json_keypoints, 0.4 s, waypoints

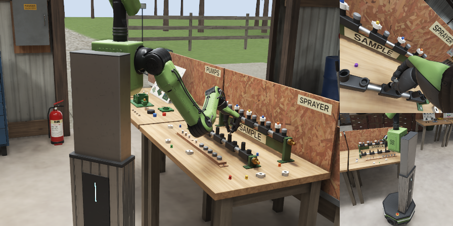R 478 -403 123, 0 0 -100, 51 -86 0, 2, tips 16 38 125, 24 55 126, 6 54 126, -11 42 57. Base. Camera -1433 -888 743, 88 39 -27, 40 -91 2
{"arm": {"points": [478.2, -403.0, 243.1, 472.7, -393.2, 123.2, 483.9, -412.3, 123.1], "thumb": [15.6, 37.5, 124.9], "index": [24.2, 55.4, 125.9], "middle": [6.3, 53.9, 126.1], "ring": [-10.6, 42.2, 56.8]}, "base": [0.0, 0.0, 0.000]}

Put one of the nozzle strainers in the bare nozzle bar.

{"arm": {"points": [477.7, -402.3, 231.7, 472.4, -393.7, 111.7, 483.1, -410.6, 111.7], "thumb": [16.2, 46.1, 122.5], "index": [23.0, 50.9, 124.5], "middle": [6.1, 49.6, 124.2], "ring": [-10.1, 41.8, 57.1]}}
